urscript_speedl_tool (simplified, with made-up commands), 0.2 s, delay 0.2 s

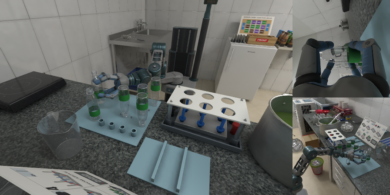R -237 359 639, -86 0 -50, 44 50 -75, 68, tips 0 -43 157, 44 0 157, 0 44 157, -44 0 157. Base. Camera 484, 1 55 84, 100 -1 0

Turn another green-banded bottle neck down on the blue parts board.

speedl(in_tool([-0.008, -0.039, 0.032, 0.01, 0.00, 1.56]), a=5)
rq_move(171)
set_thumb([0.000, 0.000, 0.000])
set_index([0.000, 0.000, 0.000])
set_middle([0.000, 0.000, 0.000])
set_ring([0.000, 0.000, 0.000])
set_base([0.000, 0.000, 0.00])
